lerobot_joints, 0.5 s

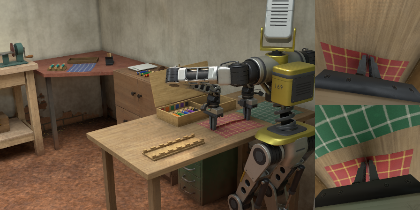R joints 80 34 -111 116 -110 71 -5, 337 -106 13, 0 0 -100, -100 -4 0, 11. L joints 84 39 -117 119 -110 66 -3, 329 138 13, 0 0 -100, 100 3 0, 10. Torso joints 424. Base. Camera -1274 1376 833, 83 -46 -32, -50 -86 -4
{"right_j1.pos": 79.6, "right_j2.pos": 34.1, "right_j3.pos": -110.5, "right_j4.pos": 115.5, "right_j5.pos": -110.3, "right_j6.pos": 70.7, "right_j7.pos": -5.5, "right_grip.pos": 10, "left_j1.pos": 84.3, "left_j2.pos": 39.4, "left_j3.pos": -116.9, "left_j4.pos": 119.4, "left_j5.pos": -110.3, "left_j6.pos": 66.0, "left_j7.pos": -2.7, "left_grip.pos": 9, "t1.pos": 423.5, "forward.pos": 0.0, "left.pos": 0.0, "turn_left.pos": 0.0}

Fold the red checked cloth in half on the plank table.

{"right_j1.pos": 79.4, "right_j2.pos": 34.1, "right_j3.pos": -110.6, "right_j4.pos": 115.4, "right_j5.pos": -110.5, "right_j6.pos": 70.5, "right_j7.pos": -5.4, "right_grip.pos": 3, "left_j1.pos": 84.1, "left_j2.pos": 39.5, "left_j3.pos": -117.1, "left_j4.pos": 119.3, "left_j5.pos": -110.6, "left_j6.pos": 65.8, "left_j7.pos": -2.8, "left_grip.pos": 1, "t1.pos": 423.1, "forward.pos": -0.2, "left.pos": 0.0, "turn_left.pos": 0.0}
